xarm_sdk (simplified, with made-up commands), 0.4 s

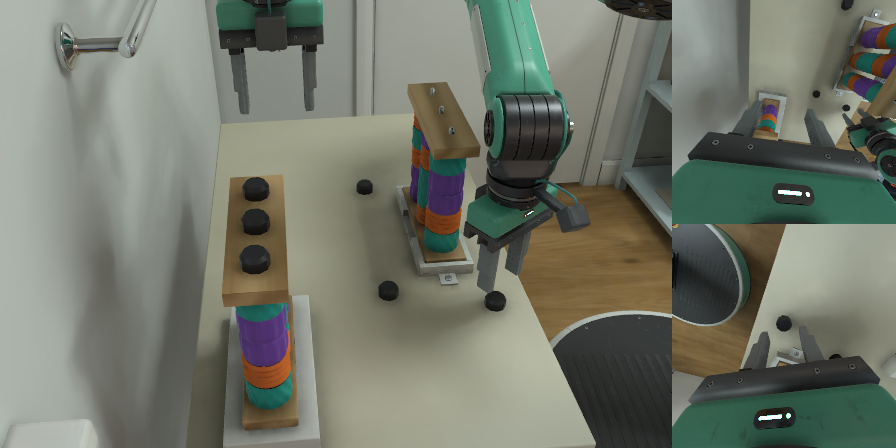R 468 225 56, 0 0 -100, 76 65 0, 44. L 746 172 271, 0 1 -100, -99 -12 0, 64. Base. Camera 645 881 616, 4 -80 -59, -100 -4 -2
right.set_servo_cartesian([468.0, 224.5, 56.3, -180.0, 0.3, 130.6])
right.set_gripper_position(337)
left.set_servo_cartesian([746.1, 171.7, 271.1, -179.9, 0.3, -83.0])
left.set_gripper_position(497)
base.move(0.0, 0.0, 0.0)

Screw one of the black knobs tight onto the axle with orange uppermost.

right.set_servo_cartesian([468.1, 224.9, 46.1, -180.0, 0.3, 130.6])
left.set_servo_cartesian([745.9, 171.9, 271.2, -179.9, 0.3, -83.0])
base.move(-0.1, 0.0, 0.0)
